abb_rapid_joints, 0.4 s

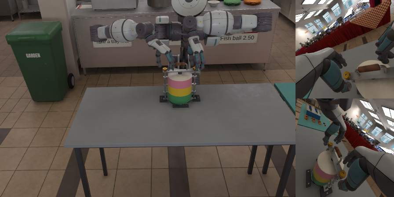R joints 144 66 -87 121 99 -61 11, 653 -176 243, 7 8 -99, 68 73 11, 63, tips 22 18 153, 34 104 155, 9 100 154. L joints 150 30 -90 120 76 -105 109, 650 9 242, 5 2 -100, -91 -40 -6, 62, tips 21 -18 153, 34 -99 155, 9 -102 154. Torso joints 282. Camera 2251 -185 1001, -85 -6 -53, -4 100 -4
T_ROB_R: MoveAbsJ [144.4,65.9,-86.8,121.0,99.2,-60.5,11.5], vmax, fine, tool0;
T_ROB_R: g_MoveTo 63.3;
T_ROB_R: Set_thumb [21.6,18.0,153.2];
T_ROB_R: Set_index [33.5,103.6,154.7];
T_ROB_R: Set_middle [9.1,99.8,154.2];
T_ROB_L: MoveAbsJ [150.1,29.7,-90.2,120.1,76.4,-105.2,109.1], vmax, fine, tool0;
T_ROB_L: g_MoveTo 61.7;
T_ROB_L: Set_thumb [21.1,-18.1,153.4];
T_ROB_L: Set_index [33.5,-98.6,154.6];
T_ROB_L: Set_middle [8.6,-101.9,154.4];
Set_torso [282.1];

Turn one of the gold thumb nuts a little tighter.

T_ROB_R: MoveAbsJ [144.0,66.0,-86.9,121.2,98.9,-60.3,11.5], vmax, fine, tool0;
T_ROB_R: g_MoveTo 35.5;
T_ROB_R: Set_thumb [21.5,30.9,153.3];
T_ROB_R: Set_index [33.6,86.2,154.7];
T_ROB_R: Set_middle [9.1,85.7,154.2];
T_ROB_L: MoveAbsJ [149.9,29.7,-90.3,120.3,76.2,-105.1,109.2], vmax, fine, tool0;
T_ROB_L: g_MoveTo 34.2;
T_ROB_L: Set_thumb [21.1,-31.5,153.4];
T_ROB_L: Set_index [33.5,-85.0,154.6];
T_ROB_L: Set_middle [8.6,-87.3,154.4];
